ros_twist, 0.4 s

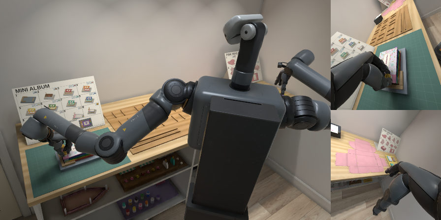R 538 -282 338, 0 0 -100, 100 0 0, 96, tips 17 -13 122, 29 106 123, 6 107 125, -18 107 121. L 9 697 83, 0 1 -100, -97 22 0, 10, tips 20 -32 123, 25 -59 125, 6 -57 123, -13 -41 58. Base. Camera -699 115 847, 84 15 -52, 21 -97 7

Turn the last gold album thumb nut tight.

right_twist: {linear: {x: 0.000, y: 0.000, z: 0.000}, angular: {x: 0.00, y: 0.00, z: 0.00}}
right_gripper: {position: 0.096}
right_thumb: {thumb_x: 0.000, thumb_y: 0.000, thumb_z: 0.000}
right_index: {index_x: 0.000, index_y: 0.000, index_z: 0.000}
right_middle: {middle_x: 0.000, middle_y: 0.000, middle_z: 0.000}
right_ring: {ring_x: 0.000, ring_y: 0.000, ring_z: 0.000}
left_twist: {linear: {x: -0.005, y: 0.001, z: 0.003}, angular: {x: 0.00, y: -0.02, z: -1.86}}
left_gripper: {position: 0.000}
left_thumb: {thumb_x: 0.000, thumb_y: 0.000, thumb_z: 0.000}
left_index: {index_x: 0.000, index_y: 0.000, index_z: 0.000}
left_middle: {middle_x: 0.000, middle_y: 0.000, middle_z: 0.000}
left_ring: {ring_x: 0.000, ring_y: -0.005, ring_z: -0.004}
cmd_vel: {linear: {x: 0.000, y: 0.000}, angular: {z: 0.000}}
